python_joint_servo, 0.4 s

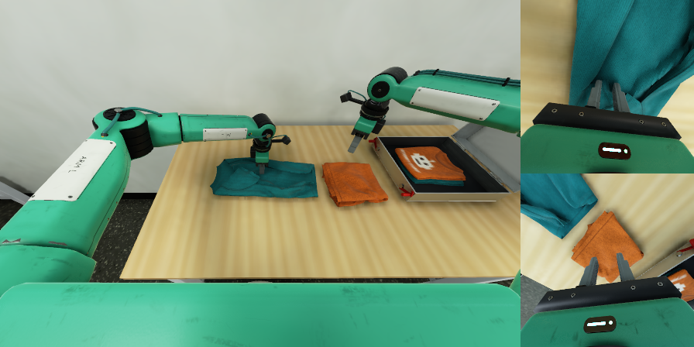R joints 107 54 -109 99 99 -83 -12, 601 -332 169, 0 0 -100, 81 -59 0, 36. L joints 87 13 -103 80 -91 76 -23, 621 -7 22, 0 1 -100, -100 1 0, 21. Torso joints 592. Base. Head 0 50. Camera 133 -2 578, 64 0 -77, 0 -100 0
right.servo_j([1.867, 0.946, -1.903, 1.723, 1.721, -1.457, -0.201])
right.gripper.move(0.036)
left.servo_j([1.510, 0.219, -1.796, 1.396, -1.595, 1.329, -0.398])
left.gripper.move(0.021)
torso.move(0.592)
base.move(0.000, 0.000, 0.000)
head.move(0.002, 0.874)

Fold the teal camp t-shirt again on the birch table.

left.servo_j([1.511, 0.224, -1.792, 1.399, -1.591, 1.327, -0.402])
left.gripper.move(0.030)
